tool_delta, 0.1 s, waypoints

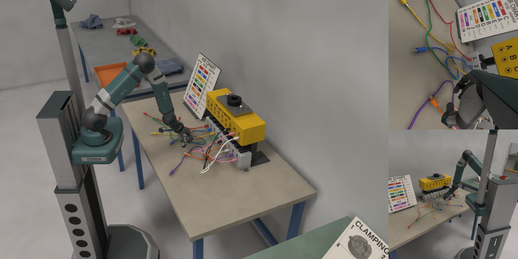R -48 1171 1564, 26 93 -28, 46 13 88, 15, tips 17 26 106, 18 69 107, 6 43 74. Base. Camera 2060, -1 56 83, 100 1 0

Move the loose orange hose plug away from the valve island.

R512500551489492508499t501499500i500501500m500501499 B500500500
